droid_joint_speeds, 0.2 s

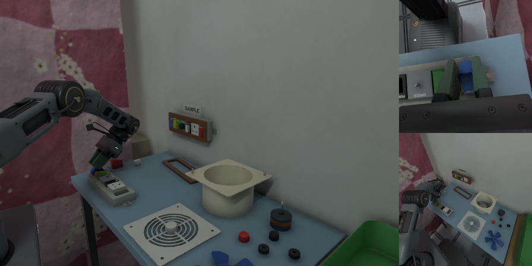R joints -40 63 58 24 100 29, 386 371 869, -72 -9 -69, -12 99 -1, 20. Torso joints 462. Base. Camera 207 -607 1242, 52 81 -27, 84 -54 -1

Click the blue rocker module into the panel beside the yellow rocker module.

[-0.09, -0.47, 0.61, -0.22, -0.66, -0.01, 1.00, 0.000, 0.000, 0.000, 0.00]
